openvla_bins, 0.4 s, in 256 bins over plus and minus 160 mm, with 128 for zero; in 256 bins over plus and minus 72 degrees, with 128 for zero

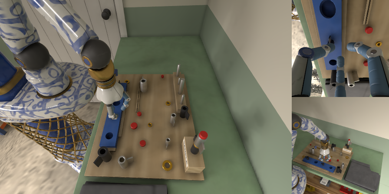R -113 51 568, 6 64 76, 84 39 -39, 29, tips 0 -21 146, 21 12 147, -19 11 147. Base. Camera 1402, -4 -65 -76

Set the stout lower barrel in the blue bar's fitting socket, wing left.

204 118 122 129 137 140 50 128 128 128 128 128 128 128 128 128 128 128 128
